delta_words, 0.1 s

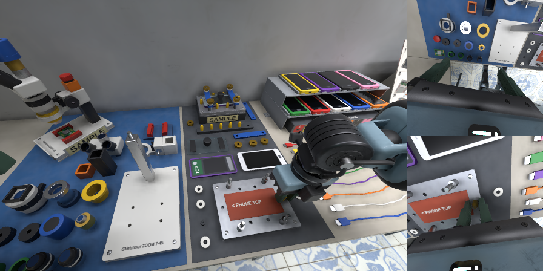R 208 389 166, 0 100 1, 99 0 14, 18. L -305 151 103, -1 100 1, 100 1 3, 110. Base. Camera 415, 0 71 71, 100 0 0

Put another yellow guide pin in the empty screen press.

R up 20 away 2 L right 0 B500500500
